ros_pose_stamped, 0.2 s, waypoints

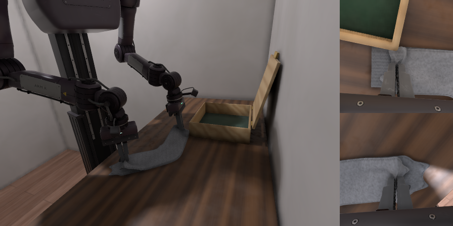R 303 -80 48, 0 -1 -100, -51 -86 0, 3. L 320 212 49, 13 6 -99, 42 -91 0, 3. Base. Camera 773 -336 403, -64 68 -37, 75 66 -8
right_pose: {position: {x: 0.3033, y: -0.0801, z: 0.0476}, orientation: {x: 0.964, y: -0.267, z: 0.001, w: 0.003}}
right_gripper: {position: 0.0030}
left_pose: {position: {x: 0.3196, y: 0.2119, z: 0.0487}, orientation: {x: -0.974, y: -0.213, z: -0.071, w: 0.015}}
left_gripper: {position: 0.0029}
base: {forward: 0.0000, left: 0.0000, turn_left: 0.000}

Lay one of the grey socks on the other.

right_pose: {position: {x: 0.2951, y: -0.0797, z: 0.0291}, orientation: {x: 0.964, y: -0.266, z: 0.000, w: 0.001}}
right_gripper: {position: 0.0000}
left_pose: {position: {x: 0.3118, y: 0.2104, z: 0.0292}, orientation: {x: -0.975, y: -0.213, z: -0.068, w: 0.015}}
left_gripper: {position: 0.0012}
base: {forward: 0.0001, left: -0.0001, turn_left: 0.000}
